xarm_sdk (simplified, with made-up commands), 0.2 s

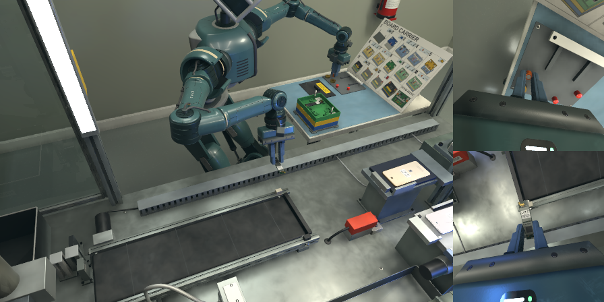R 375 -330 111, 23 -26 -94, -75 -66 1, 19. L 417 513 0, 1 -1 -100, 82 -57 1, 13. Base. Camera 555 -1099 894, -31 65 -69, 90 43 -1
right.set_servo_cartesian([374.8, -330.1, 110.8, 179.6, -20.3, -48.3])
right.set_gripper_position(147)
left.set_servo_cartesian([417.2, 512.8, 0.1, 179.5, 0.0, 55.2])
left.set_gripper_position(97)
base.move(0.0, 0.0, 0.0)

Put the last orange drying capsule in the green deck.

right.set_servo_cartesian([397.4, -276.8, 111.8, 179.8, -19.8, -35.9])
right.set_gripper_position(100)
left.set_servo_cartesian([417.0, 513.0, -1.1, 179.5, 0.1, 55.3])
left.set_gripper_position(63)
base.move(-0.2, 0.0, 0.0)
